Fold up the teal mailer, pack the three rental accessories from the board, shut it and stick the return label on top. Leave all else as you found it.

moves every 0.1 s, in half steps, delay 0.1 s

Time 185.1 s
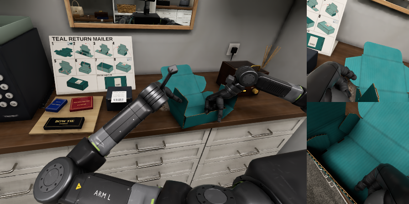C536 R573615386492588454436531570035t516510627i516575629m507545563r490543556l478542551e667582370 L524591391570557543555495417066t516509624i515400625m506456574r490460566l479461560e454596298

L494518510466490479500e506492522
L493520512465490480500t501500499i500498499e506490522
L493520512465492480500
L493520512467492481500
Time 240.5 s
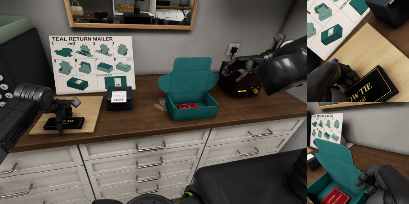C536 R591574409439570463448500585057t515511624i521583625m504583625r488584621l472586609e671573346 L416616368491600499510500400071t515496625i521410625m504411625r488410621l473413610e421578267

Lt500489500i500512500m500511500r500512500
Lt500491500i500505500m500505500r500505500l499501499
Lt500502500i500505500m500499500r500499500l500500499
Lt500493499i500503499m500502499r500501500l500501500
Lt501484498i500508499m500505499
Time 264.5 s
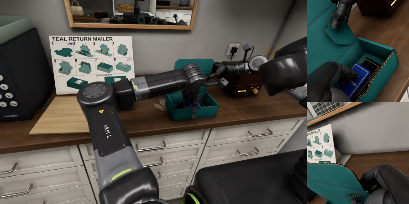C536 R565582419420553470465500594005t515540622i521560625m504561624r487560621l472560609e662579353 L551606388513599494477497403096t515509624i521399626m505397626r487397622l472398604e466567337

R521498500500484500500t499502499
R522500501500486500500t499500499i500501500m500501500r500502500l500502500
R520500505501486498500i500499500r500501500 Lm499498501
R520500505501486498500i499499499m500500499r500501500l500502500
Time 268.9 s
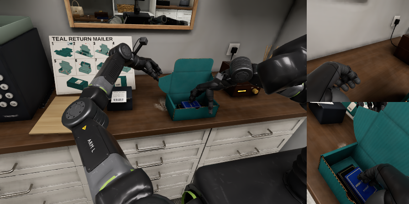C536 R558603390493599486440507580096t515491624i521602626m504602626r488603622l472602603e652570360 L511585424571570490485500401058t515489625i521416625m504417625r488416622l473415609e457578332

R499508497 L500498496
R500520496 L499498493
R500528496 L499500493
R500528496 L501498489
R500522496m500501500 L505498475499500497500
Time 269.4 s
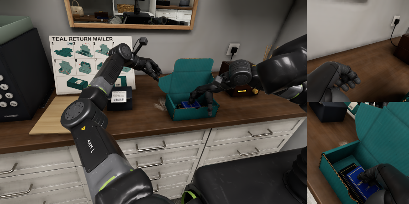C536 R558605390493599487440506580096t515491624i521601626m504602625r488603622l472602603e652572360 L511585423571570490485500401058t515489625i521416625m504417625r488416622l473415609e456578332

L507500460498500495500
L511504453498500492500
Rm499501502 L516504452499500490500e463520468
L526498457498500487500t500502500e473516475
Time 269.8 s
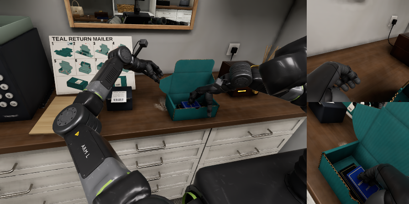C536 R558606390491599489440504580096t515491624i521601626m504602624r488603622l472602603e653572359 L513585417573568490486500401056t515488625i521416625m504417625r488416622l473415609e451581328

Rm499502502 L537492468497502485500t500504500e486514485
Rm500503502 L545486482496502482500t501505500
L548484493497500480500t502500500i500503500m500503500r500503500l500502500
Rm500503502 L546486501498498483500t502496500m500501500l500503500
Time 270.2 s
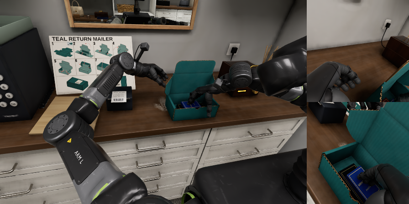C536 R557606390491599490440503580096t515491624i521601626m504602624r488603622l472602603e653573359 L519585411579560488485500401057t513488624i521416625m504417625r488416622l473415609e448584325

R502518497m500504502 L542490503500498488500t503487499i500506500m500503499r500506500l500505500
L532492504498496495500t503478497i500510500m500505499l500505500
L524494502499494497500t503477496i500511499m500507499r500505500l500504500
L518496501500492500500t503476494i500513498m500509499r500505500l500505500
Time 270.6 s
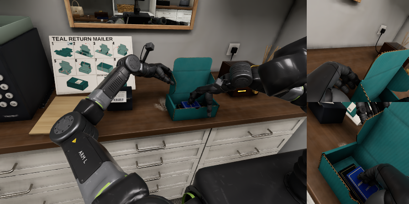C536 R558606390491599490441503580096t515491624i521601626m504602625r488603622l472602603e653572359 L527582411584553489486500401042t514479624i521423625m504421625r488422622l473420609e450586326

Rm500504501 L515496502500492500500t502490498i500508499m500505500
L515496502500490500500t501493499i500509499m500506500r499506500l500506500
Rm500505501 L515496502501490498500t501494499i500509499m500505500r499507500l500507500
L515498502500488500500t502491498i500509498m500506499r500507500l500507500
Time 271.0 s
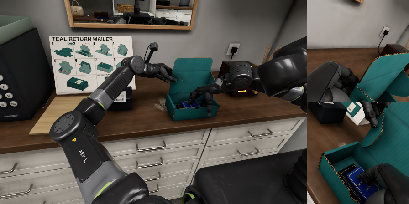C536 R557606390491599490441503580096t515491624i521601626m504602626r488603622l472602603e653572359 L530582411585553493492500400019t515465621i520433624m504429624r488427622l473425609e450585326

L514500503500486500500t502489497i500508498m500505499r500506500l500506500
Rm500506501 L513500505499484502500t503488496i500507498m500505499r500505500l500504500
L512498507500482500500i500507499m500504500l500503500e493480496
Rm500506500 L511498509500480500500t502491497i500507499m500504500r500503500l500503500
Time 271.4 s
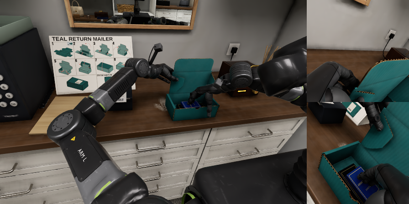C536 R557606390491599490441503580096t515491624i521601626m504602626r488603622l472602603e653572359 L532582412585553501501500400005t514458620i520440623m504436623r487436622l473434610e449583326

L511498509502478501500t502490497i500509498m500503500
Rm501501501 L510498503t503488496i500510497m500504499r500503500l500503500
Rm501499501 L508498498500494500500t503486494i500512496m500505498r500503500l500503500
Rm501498502 Lt503485494i500513496m500506498r501505498
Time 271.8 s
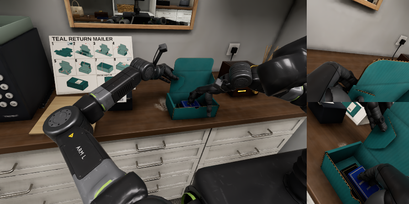C536 R557606390491599490441503580096t515491624i521601626m503608625r488603622l472602603e653573359 L532582414584553512515500401002t514457620i520440624m504439624r487439622l472437610e448580325

Rm501497502 L506500497500500500500r501505498l500502500
Rm501496502
Rm501496502 Lt504483493i499513495m500506498r500504499l500502500
Rm502495502 L506500494499508502500
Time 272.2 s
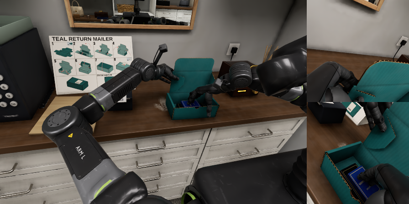C536 R557606390491599490441503581096t515491624i521601626m503607625r488603622l472602603e653573359 L532582414584552513515500401002t514457621i521442624m504440624r488440622l472440610e448580325

Rm502494502 L501500489499514502500t503487495i500510497m500505499r500503499
Rm501493502 L497500489500518500500t501496498i501503499m500502499r500501499l500499500
L494500490500516500500t500500499i501500500m500500499r501500500
Rm500492502 L490500490500516500500t500500499i500499500m500499500r500499500l500498500
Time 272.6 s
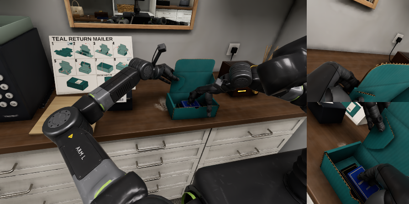C536 R558606390491599490441503581096t515491624i521601626m505607625r488603622l472602603e653573359 L532582413585553507508500400003t514458622i521441624m504440624r487439622l472441610e448581325

Rm500491502 L485498489500516500500i500501500m500500499r500501500l500499500
L480498491500516500500i500501500r500500499l500499500
Rm500490502 L479500493500514500500t500500499i500499499m500499499r500498499l500497500
Rm500489502 L476500493500514500500t501511501i500492499m500491500r501492499l500489500
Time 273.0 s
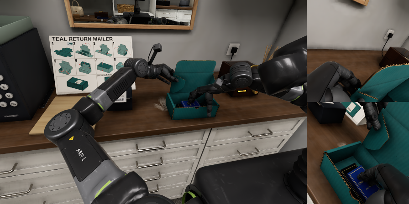C536 R558606390491599490441503580096t515491624i521601626m505607625r488603622l472602603e653573359 L531582411585553498497500400008t513461622i521438625m504437624r487437622l472439610e448583325

L473500494500514500500t501509502i499496499m500495500r500495500l500493500
Rm500488502 L472498496499512502500t501515503i499492500m501491501r500492500l501491500
L470498492499510502500t501509502i499494500m500496501r500496500
Rm500488502 L458494485500506500500t501511501i500488500m500492501r500492500l500491500e482498483
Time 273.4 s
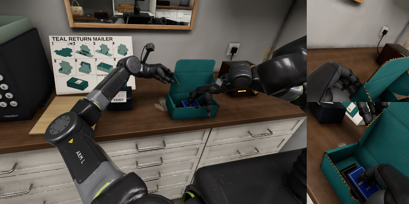C536 R557606390491599490441503580096t515491624i521601626m504606625r488603622l472602603e653573359 L526582410584553490488500401027t514472623i521430625m504430624r488431622l472430610e448585324

R503510490m500487503 L448492478t500504500i500493500m500498500r500498500l500497500
R504474484 L454492476t500507500i501495500m500494500r500494500l500493499
R506432478493500496500t500498500i500503499m500489503r500503500l500501499 L466498479t500503500i501501501m500497500r500497500l500497499
R505394482499504502500m499498501 L478504483t500508500i500496501m500492500r500492500l500492500
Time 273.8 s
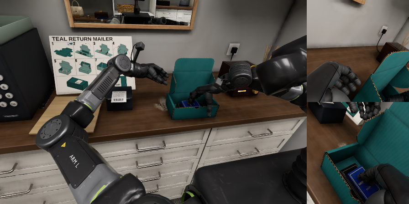C536 R558605389492599488441505580094t515491624i521601626m504599626r488603622l472602603e653572360 L517581407584553488486500401044t515481624i520420625m504424625r488424622l473423610e444585320

R505380487506506506500m500508499r500501500e495446497 L480508482500498500500t500503500i500499500m500497500r500497500l500497500
R504382493511510509500t500497499i500505498m500513497r500503499l500504498e497444494 L488516481500494500500t500508500i500494500m500493500r500493500l500494500
R502384497515512511500t500499500i500502499m500508498r499500500l499504498 L490522481500488500500t500503500i500498500m500498500r500498500l500498500
R502384501515514513500t500494497i500509496m500509496r500506497l499508495 L498528478501484498500t500508500i500493500m500493500r500493500l501496500
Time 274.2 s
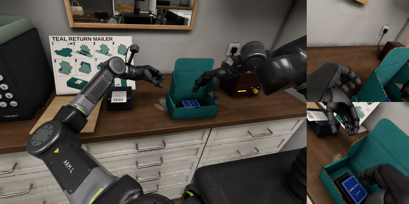C536 R558581387488599493445499583096t515488623i521604625m504604626r488607621l473602603e652560358 L513584403585553490489500401058t515489624i521416625m504416625r488416622l472414609e439587315

R501384503515514513500t500499500i500503499m500502500r500501500l500502499 L501534478499482497500t500503500i500498500m500497500r500498500l500498500
R501386507514514515500t500495497i500510495m500506497r500506497l500506496 L507538476499480497500t500507500i500493500m500493500r500493500l500494498
R500394516511514513500t501500500i500502499m500499500r500499500l500501500e485454494 L507540476501478498500t500503500i500497500m500497500r500497500l500498500
R496418539501514514500t500495497i500507496m500505497r500505497l500504497 L509542475501478498500t500508500i500492500m500492500r500492500l500495498
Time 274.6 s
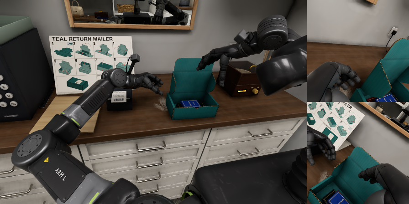C536 R558562388479598504452487587096t515485622i521607624m504609624r488610620l472607601e650553358 L513590400586552500500500400068t515494624i521411626m504411625r488412622l472411609e435589309

R490444566489514515500t500500501i500502499m500499501r500499501l500499501 L510540478499480497500t500504500i500497500m500497500r500497500l500498500
R484474590479512516500t500497498i500509496m500505498r500504497l500504497 L513540482499482497500t500508500i500493500m500492500r500493500l500493497
R479492601473510515500t500502501i500501499m500498501r500498501l500498501 L514538487501486498500t500504500i500496500m500496500r500496500l500495498
R474508598469510514500t500496497i500506496m500503497r500504498l500504497 L516536488500488500500t501508499i500492499m500492500r500492500l500492496
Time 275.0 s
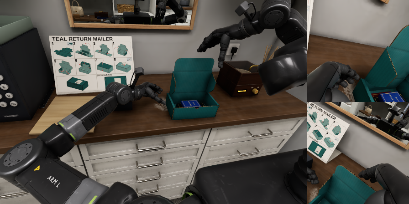C536 R556549399470595501462487591096t515482621i521608623m504612623r488612619l472609599e644549359 L515598397586550512514500401082t515501625i521404626m504404625r488405622l472406607e432590303

R468518585466510515500t500500499i501505497m500500499r500501500l500501499 L517534491500492500500t501504500i500496500m500496500r500496500l500496498e501512498
R462530571464508514500t500495497i500505496m500506496r500506496l500506495 L519530495500494500500t500508499i500493498m500492499r500493500l500494497
R459538560464508514500i500504497m500501500r500501499l500501500 L520532497t500502500i500499500m500498500r500497500l500498499
R458542554465508513500t500495497i500505496m500506497r500505496l500505496 L521530500t500506498i500493497m500493498r500493498l500495497
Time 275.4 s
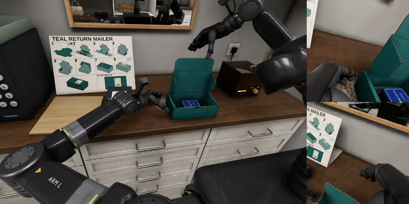C536 R550552416461590481467506594096t515480619i521612622m504614620r487615617l472612597e631551365 L518605395585550517520500402096t515509624i521396625m504396625r487397622l472398603e432593302

R462542547468508512500t499491495i500513491m500510493r500509493l499507493 L520528502t500510495i500489495m500490495r500490495l500493495
R474528529479504509500t499488491i500512491m500510492r500514489l498509491 L513518501t500514493i500485491m500485491r500486492l500488491
R490512510491502504500t499489491i500511491m500509492 Lt500516491i500486491m500486490r500487491l498486488
Rt501494494i500507494m500506495 Lt497511493i500490493m500490493
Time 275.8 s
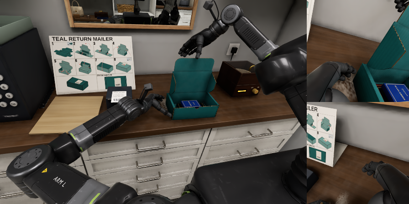C536 R542560425453581464470524592096t515470613i521623613m504624614r487625609l471619591e618554368 L521611396585550517520500402096t515520619i521386620m504385620r487386617l473391599e434596304

Rt501498496m500504496l499504495 Lt498506495i500494495r500493495l499494494
Rt501499498m500502498 Lt500503497
R503498499t500500499
hold
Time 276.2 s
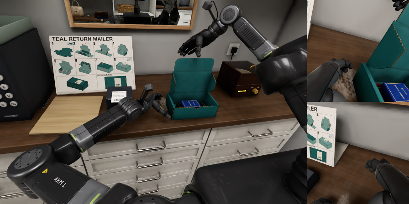C536 R542560425453580464470524592096t515464606i521630607m504630608r487631605l469624584e617554368 L521611396585550518520500402096t514531612i521376612m504375613r487375610l471380589e434596304

R504498498 L503498499t501500500
hold
R504498498
hold
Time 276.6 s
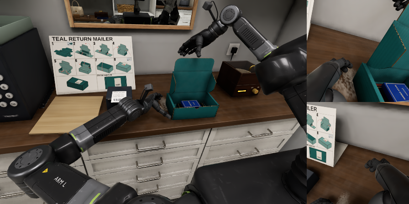C536 R542560425453581464470524592096t515464606i521630607m504630608r487631605l469625584e618554368 L521611396585550517520500402096t515531612i521375612m504375613r487375609l471380589e434596304

hold
hold
R504500500497502501500 L511498501500502500500t500501499i500499499m500499499r500498499l499498498
R505504503496504500500 L521498507500504500500t500502498i500498498m500498498r500497498l499497497
R506506506496506500500 L527498509500504500500t500502498m500498498
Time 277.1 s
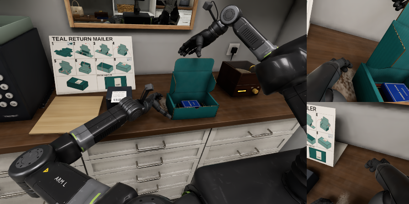C536 R542560426452580464471525592096t515464606i521630607m504630608r487631605l469625584e618554368 L522611396585550517519500402096t515532611i521375611m504374613r487374609l471379588e434596304

R506508506496506500500 L527498509500504500500t500502498i500498498m500498498r500498498l500498498
R506506506495504502500 L527498509500504500500t500502498i500498498m500498498l500498498
R507506504493504501500 L525498509t500498502i500503502m500503502r500503502l501502502
R503506502 L518498505500502500500t500497502i500502501m500502501
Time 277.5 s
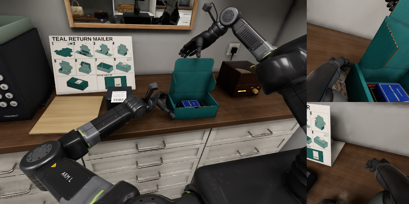C536 R543562427451579462474528592096t515464606i521630607m504630608r487631605l469625584e617554368 L527611398586550514517500401096t515534609i521372609m504372610r487371607l470377586e437597308

R503508499496502500500 Lt500493504i500503502m500502501r500506505l501504505
R501510498497502501500e502498501 Lt500496503i500503503m500504503l501503503
R502508497495502502500e499500502 Lt500494504i500505505m500507506r500505504l501504504
R502508497e502502501 Lt500494505m500504504l500502502
